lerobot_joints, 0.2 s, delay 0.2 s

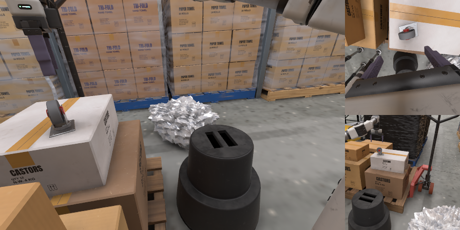R joints -37 109 -92 64 -72 96 -12, 444 592 760, -1 1 -100, 91 42 0, 110. Torso joints 332. Camera 35 356 798, 90 -9 -43, -12 -99 -6
{"j1.pos": -37.4, "j2.pos": 109.3, "j3.pos": -91.8, "j4.pos": 64.2, "j5.pos": -71.6, "j6.pos": 96.1, "j7.pos": -12.2, "grip.pos": 100, "t1.pos": 331.9}

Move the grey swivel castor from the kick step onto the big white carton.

{"j1.pos": -37.3, "j2.pos": 109.5, "j3.pos": -91.6, "j4.pos": 64.4, "j5.pos": -71.4, "j6.pos": 96.4, "j7.pos": -12.1, "grip.pos": 100, "t1.pos": 331.9}
